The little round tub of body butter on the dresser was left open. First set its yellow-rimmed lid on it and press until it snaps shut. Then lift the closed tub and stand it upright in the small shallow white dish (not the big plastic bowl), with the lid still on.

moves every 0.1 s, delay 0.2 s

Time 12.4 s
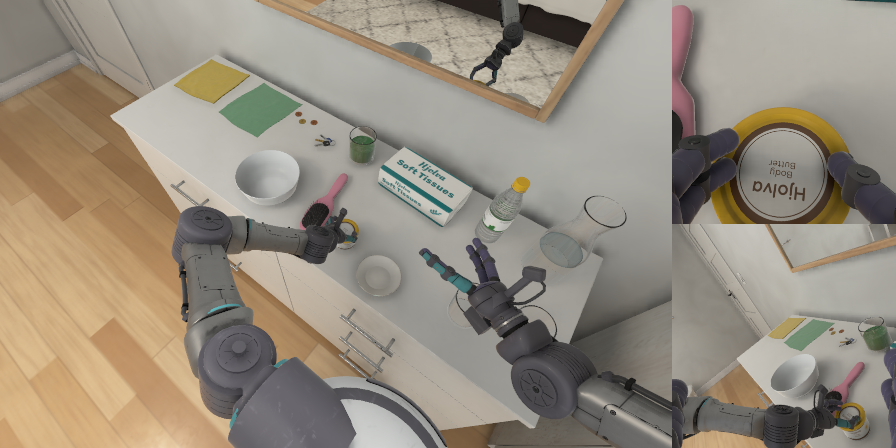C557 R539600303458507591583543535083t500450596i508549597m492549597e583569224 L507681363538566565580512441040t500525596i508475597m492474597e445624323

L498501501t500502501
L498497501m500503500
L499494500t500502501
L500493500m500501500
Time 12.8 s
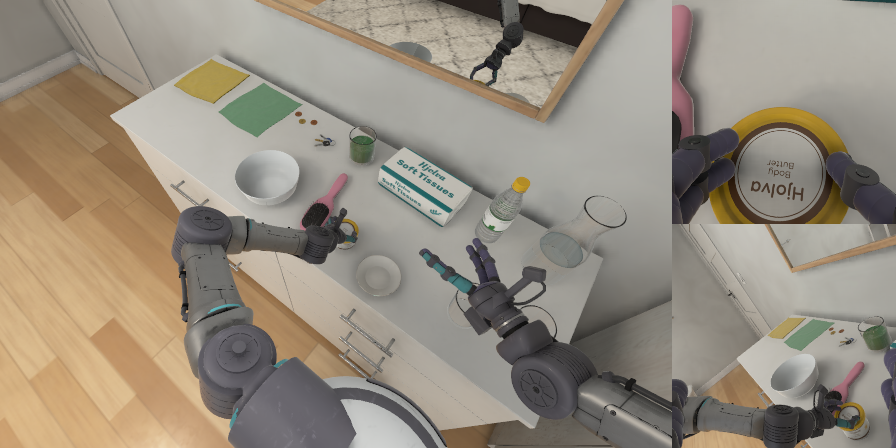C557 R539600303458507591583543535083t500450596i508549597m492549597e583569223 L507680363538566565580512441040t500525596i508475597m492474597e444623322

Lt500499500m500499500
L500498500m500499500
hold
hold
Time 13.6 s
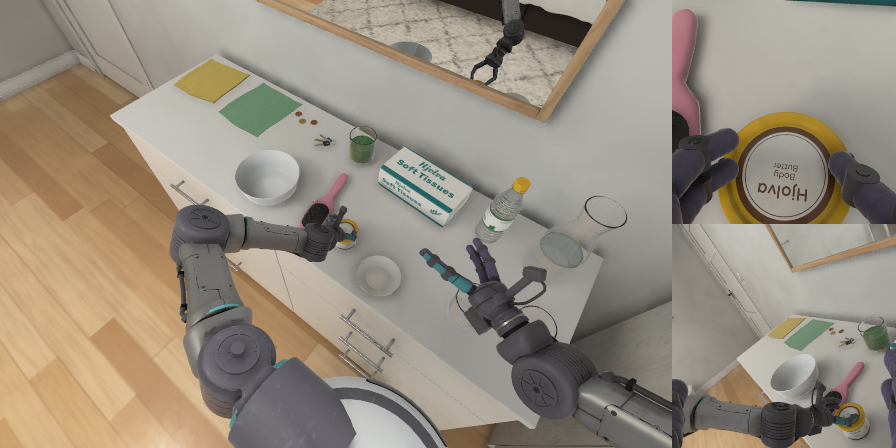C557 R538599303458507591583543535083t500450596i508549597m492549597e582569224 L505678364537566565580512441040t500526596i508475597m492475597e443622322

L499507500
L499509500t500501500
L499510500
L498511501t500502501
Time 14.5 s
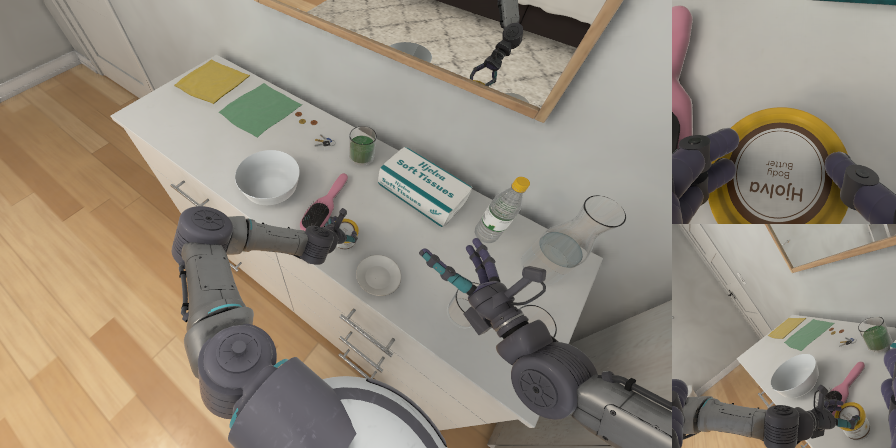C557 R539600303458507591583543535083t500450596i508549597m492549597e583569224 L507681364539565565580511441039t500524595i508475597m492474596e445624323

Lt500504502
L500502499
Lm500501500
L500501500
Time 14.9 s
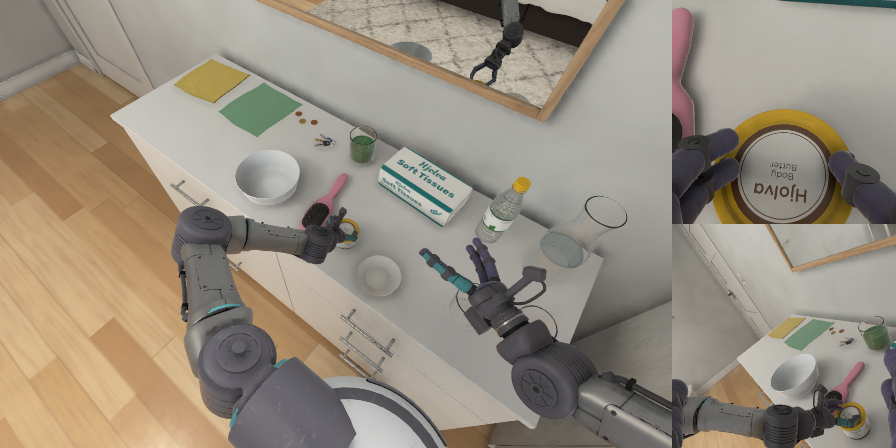C557 R539600303458507591583543535083t500450596i508549597m492549597e583569223 L507680363539565565580511441040t500526597i508475597m492475597e445623322

L500500500t500503500
L500499500
L499496500499500502500t500502499m500499500
L498494500499500503500t500500499
L499495499t500498499
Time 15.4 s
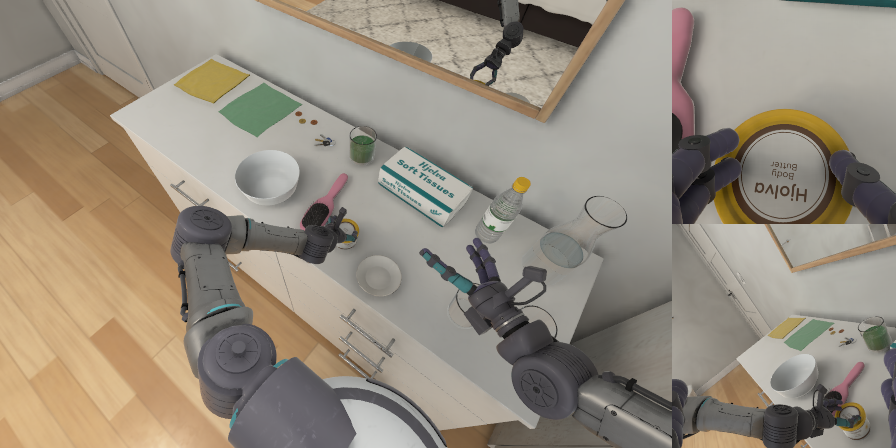C557 R538599303458507591583543535083t500450596i508549597m492549597e582569224 L506680364539565565580511441040t500527597i508475597m492476597e444623322

hold
hold
Lt500499500
Lt500501500i500498500m500498500
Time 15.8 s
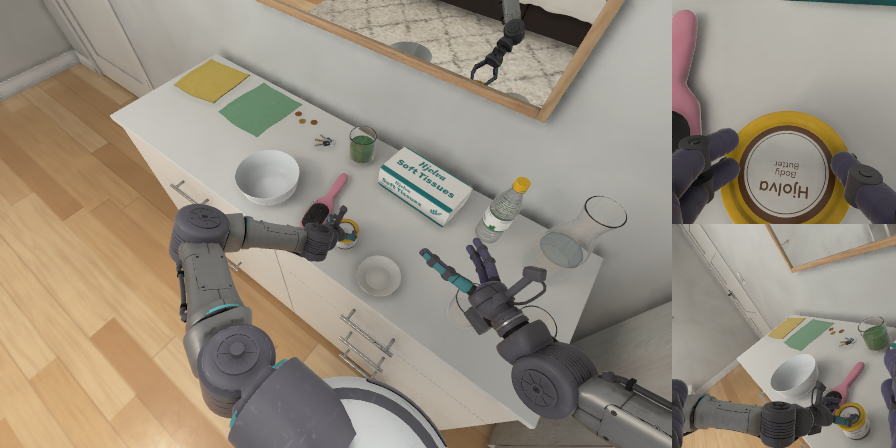C557 R538599303458507591583543535083t500450596i508549597m492549597e582569224 L505678364537567565580513441041t500527596i508475597m492475597e443622322

L500500500498500499500t500505500i500495500m500494500
L499499500496500497500t500509500i500491500m500491500
L499499500495500496500t500511500i500489500m500489500
L500499500495500496500t500512500i500488500m500488500
L500500499495500497500t500512500i500488500m500488500
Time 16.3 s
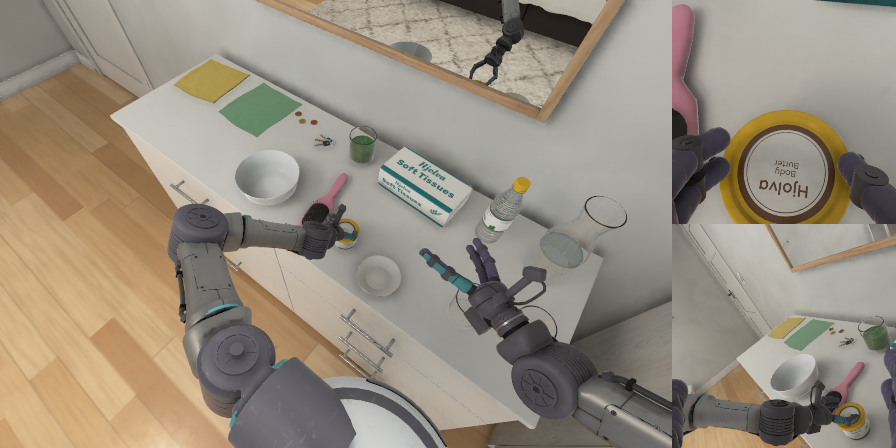C557 R538599303458507591583543535083t500450596i508549597m492549597e582569224 L505678364539568562580508441051t500532596i508469597m492469597e443621322

L499501499496500497500t500512500i500488500m500488500
L499506500
L500512500
L500516499499500500500
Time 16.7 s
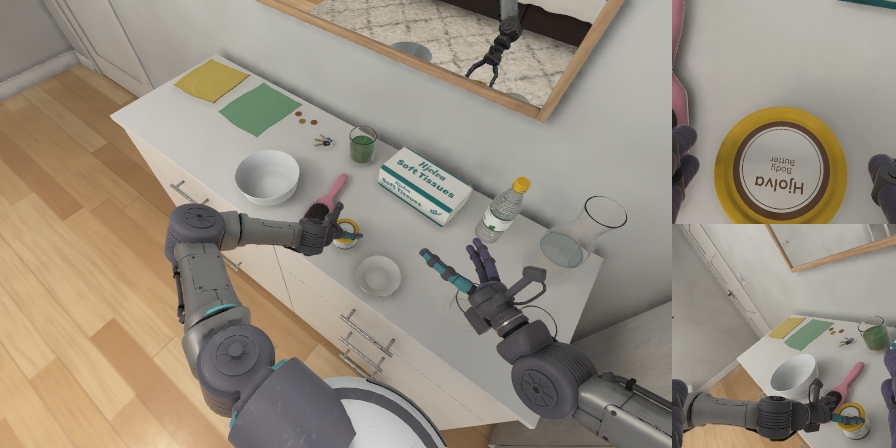C557 R538599303458507591583543535083t500450596i508549597m492549597e582569224 L505678363542570558580501441080t500546596i508455597m492455597e442621322

L500517499
L500515500
L500513500
L500507500
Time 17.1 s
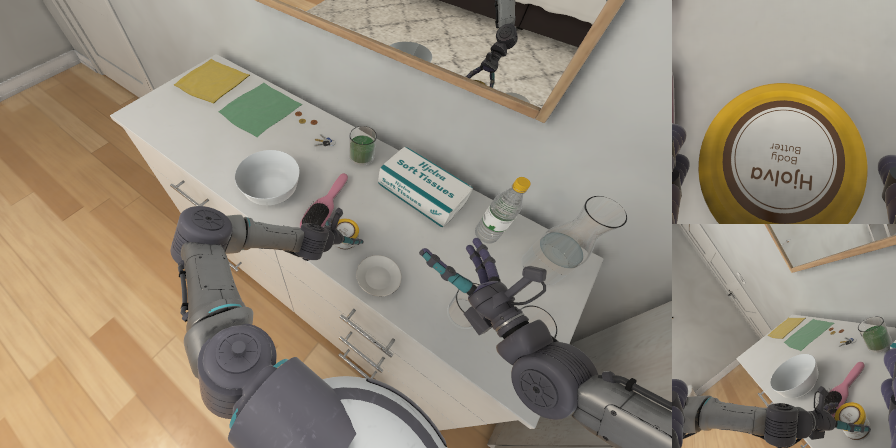C557 R538599303458507591583543535083t500450596i508549597m492549597e582569224 L505684363542570557580500441083t500549596i508452597m492452597e444623322

L500502499
hold
hold
Lt500498500i500502500
Lt500495500i500505500m500504500
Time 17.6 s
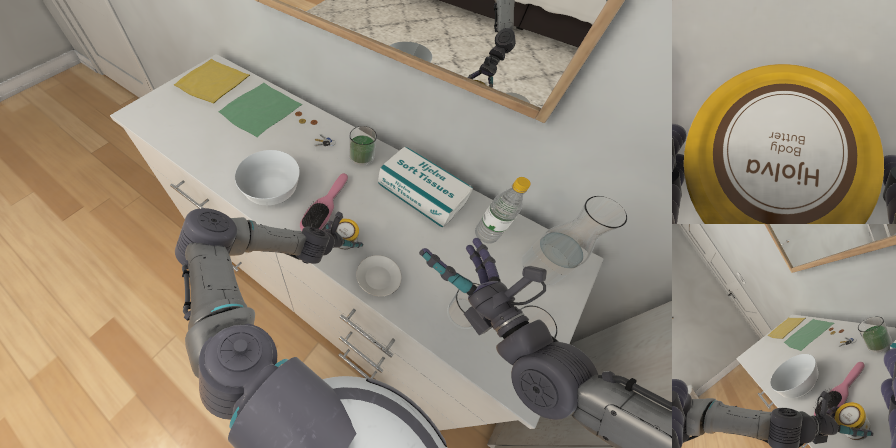C557 R538599303458507591583543535083t500450596i508549597m492549597e582569224 L505688363542570557580500441083t500548596i508453597m492452597e445625323

Lt500491500i500508500m500508500
Lt500490500i500510500m500510500
Lt500490500i500511500m500510499
Lt500492500i500511500m500510499
Lt500494500i500506500m500510499
Lt500500501i500501500m500499500
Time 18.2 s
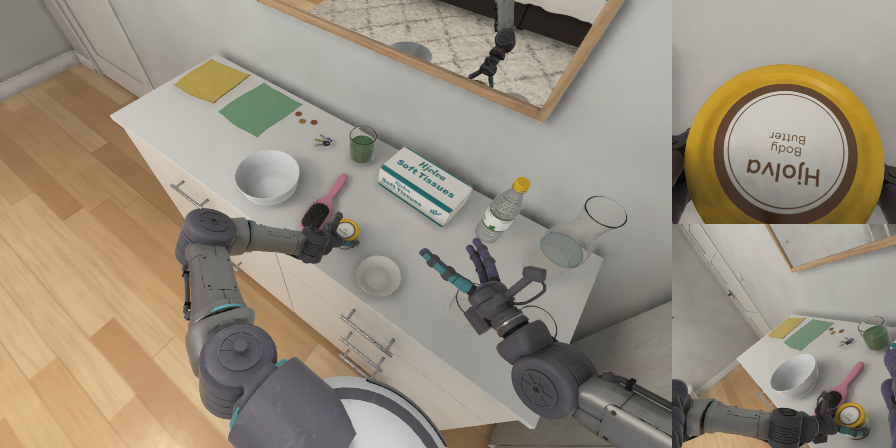C557 R538599303458507591583543535083t500450596i508549597m492549597e582569224 L505688363542570557580500441062t500537596i508464597m492464597e445625323

Lt500497501i500504500m500502500
Lt500490501i500509500m500506501
Lt500488500i500511500m500509500
Lt500486500i500515499m500513499
Lt500485499
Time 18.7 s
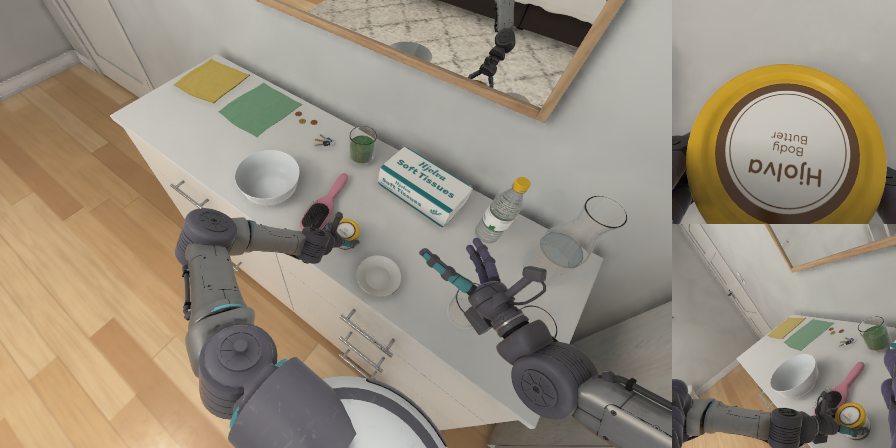C557 R538599303458507591583543535083t500450596i508549597m492549597e582569224 L505688363542570557580500441060t500537597i508465597m492466597e445625323

Lt500486499i500515499
hold
hold
hold
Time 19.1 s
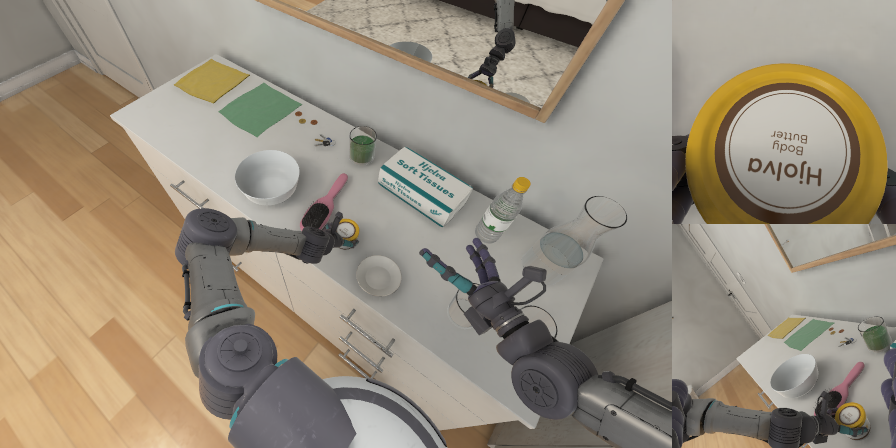C557 R538599303458507591583543535083t500450596i508549597m492549597e582569224 L505688363542570557580500441057t500535596i508466596m492467597e445625323

L500499500
hold
L500498500
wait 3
L500492499
L501483497
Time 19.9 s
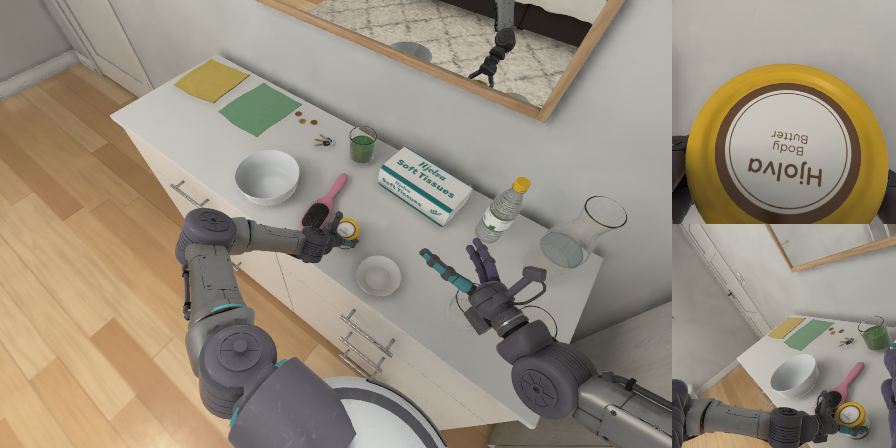C557 R538599303458507591583543535083t500450596i508549597m492549597e582569224 L505688363542570557580500441057t500535596i508466596m492467597e445625323

L504478493500501500500
L507478490500503500500
L511483485500508500500
L514490480500513500500
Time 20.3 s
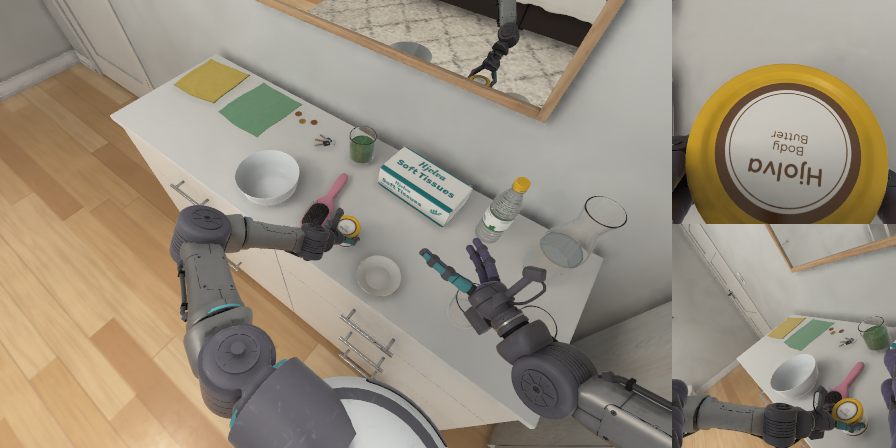C557 R538599303458507591583543535083t500450596i508549597m492549597e582569224 L505683363542570557580500440057t500535596i508466596m492467597e443622322

L516496477500516500500
L517499476500516500500
L518500475500516500500
L517500475500516500500
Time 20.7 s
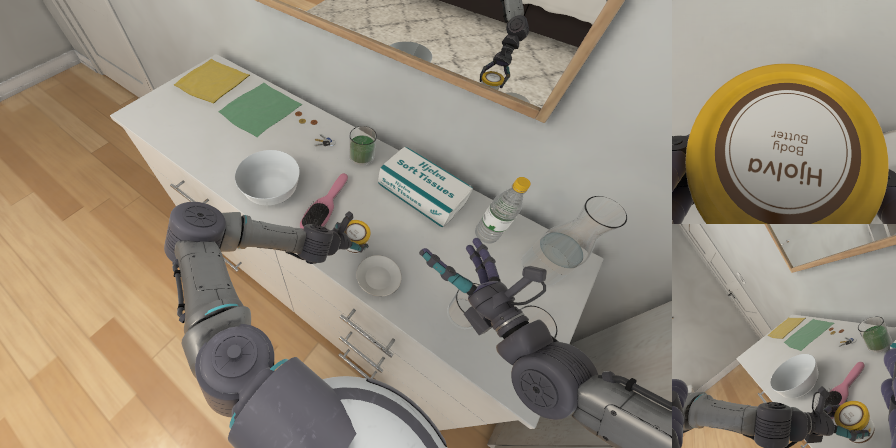C557 R538599303458507591583543535083t500450596i508549597m492549597e582569224 L511677354551571549569500428057t500536596i508466596m492467597e442620322

L514500479500513500500
L510500485500509500500e502505500
L506499492500505499500e501503500
hold
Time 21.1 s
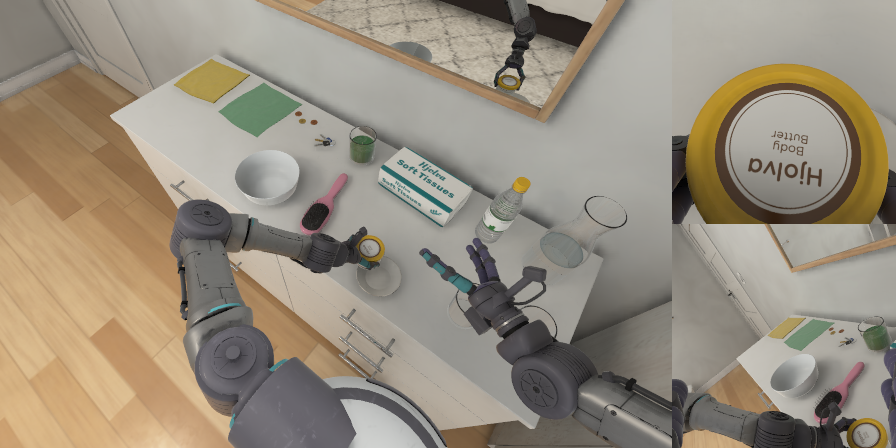C557 R538599303458507591583543535083t500450596i508549597m492549597e582569224 L519678344560571537552500414057t500536596i508466596m492467597e444620323

hold
L499499500500500500500
hold
hold
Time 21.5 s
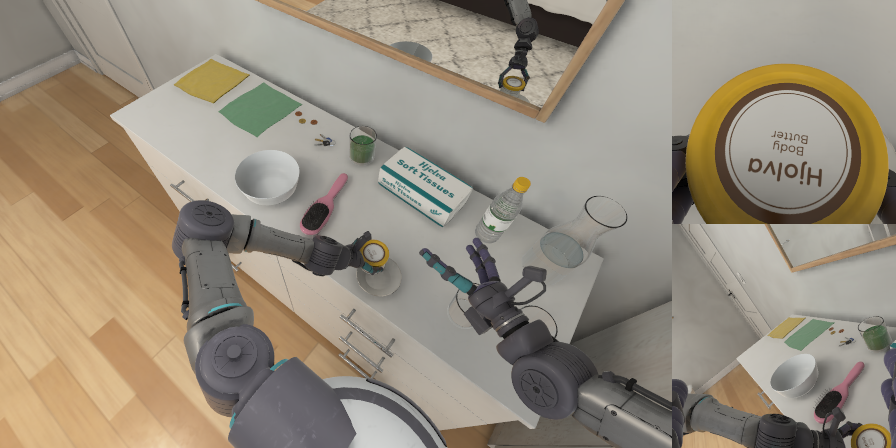C557 R538599303458507591583543535083t500450596i508549597m492549597e582569224 L520677342563570534547500412057t500536596i508466596m492467597e445621323

L505502493501500500500
L509504487
L510507486
L509511488501500500500
L506513492
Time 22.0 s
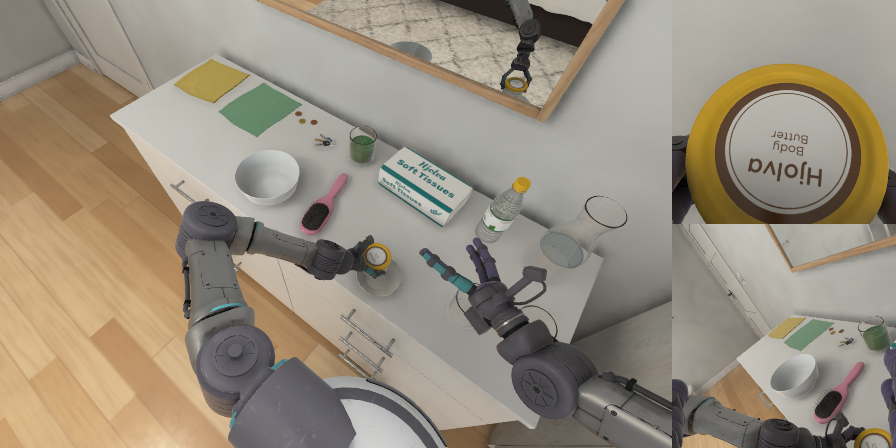C557 R538599303458507591583543535083t500450596i508549597m492549597e582569224 L521678340563570534547501412057t500535596i508466596m492467597e446622324

L502513497
L500511499
L499508500
hold
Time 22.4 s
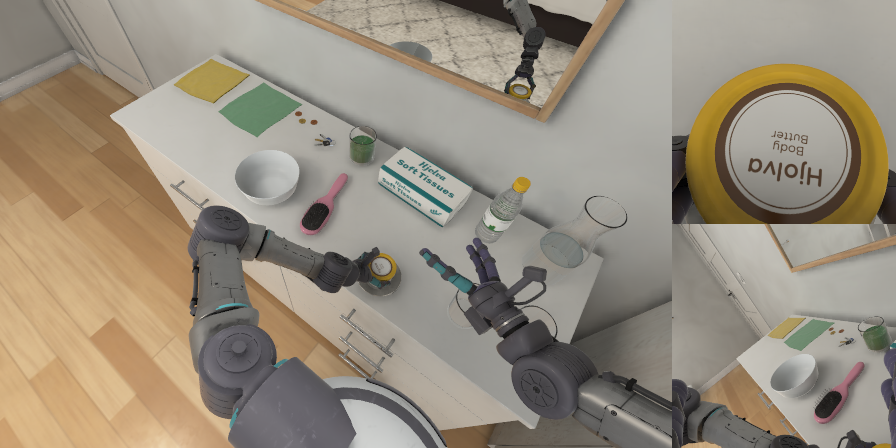C557 R538599303458507591583543535083t500450596i508549597m492549597e582569224 L525684336563570535548502412057t500535596i508466596m492467597e450626324

L500501500
L500500499
hold
hold
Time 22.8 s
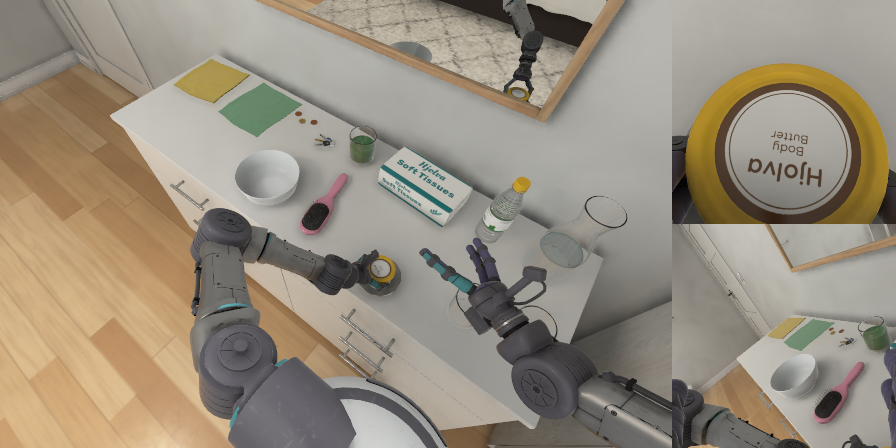C557 R538599303458507591583543535083t500450596i508549597m492549597e582569224 L525686336563570535547502412057t500535596i508466596m492467597e450627324

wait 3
L500500500
hold
hold
Lt500493500i500507500m500506500
Lt500500501i500500501m500500501
Lt500501500i500499500m500499500
hold
Lt500501500i500499500m500499500
Lm500499500
Lt500504500i500495500m500495500
Lt500508500i500492500m500491500
Lt500509500i500491500m500489500
Lt500505500m500492500
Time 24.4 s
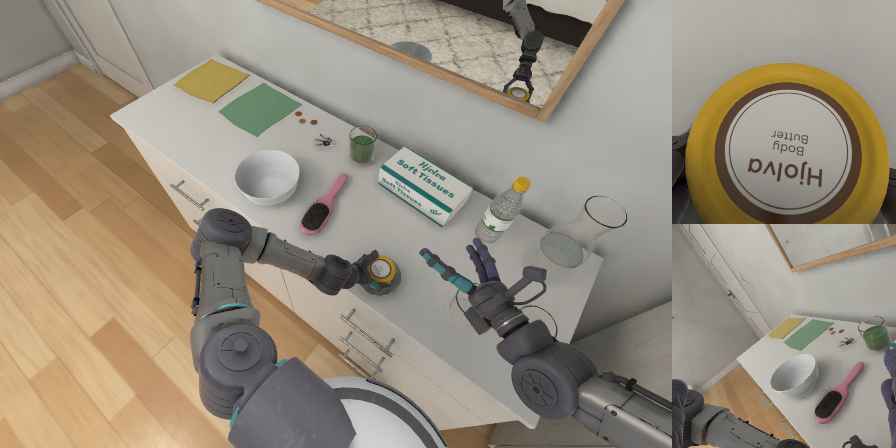C557 R538599303458507591583543535083t500450596i508549597m492549597e582569224 L525686336563570535547502412066t500540596i508462597m492464597e450627324

hold
hold
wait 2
L498496499
L496489498
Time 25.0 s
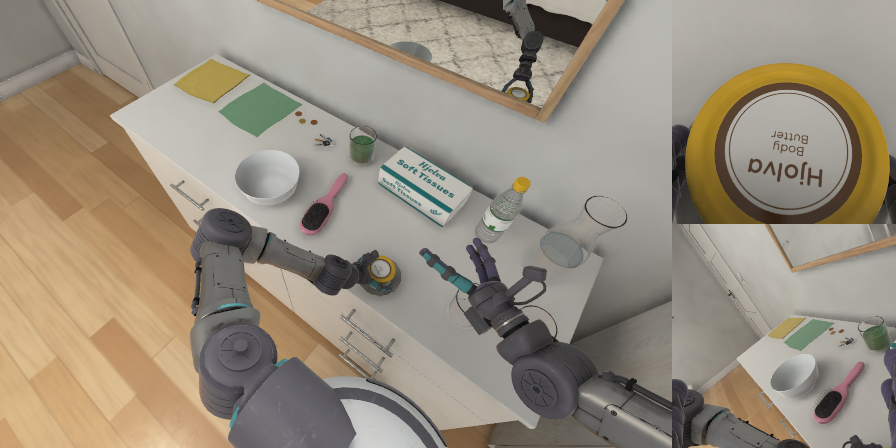C557 R538599303458507591583543535083t500450596i508549597m492549597e582569224 L525686336563570535547502412081t500546596i508454597m492454597e450627324

L493482496
L490478494
L486474492
L480471489
